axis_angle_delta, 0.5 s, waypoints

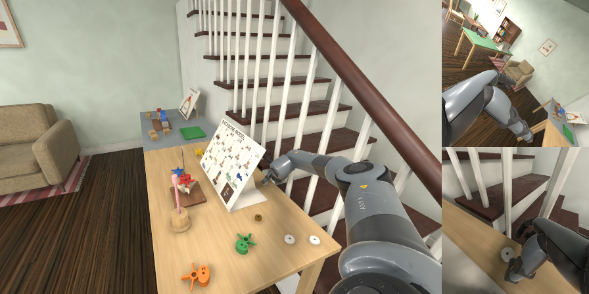R 604 -701 795, 52 8 -85, 2 -100 -8, 28, tips 17 16 108, 27 76 109, 6 44 75, -13 40 66. L 432 418 1260, 62 -73 -28, -74 -67 10, 96, tips 17 13 122, 29 -106 123, 6 -107 125, -18 -107 121. Base. Head -36 26. Camera 124 -55 1357, 72 -53 -45, -59 -81 0

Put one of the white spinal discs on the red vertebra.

right position: 2.1 0.4 -3.6; rotation: -0.96 0.28 0.00 0.5; gripper: 2.7; thumb: 0.0 0.0 0.0; index: 0.0 0.0 0.0; middle: 0.0 0.0 0.0; ring: 0.0 0.0 0.0
left position: 0.0 0.0 0.0
head: 0.1 0.0
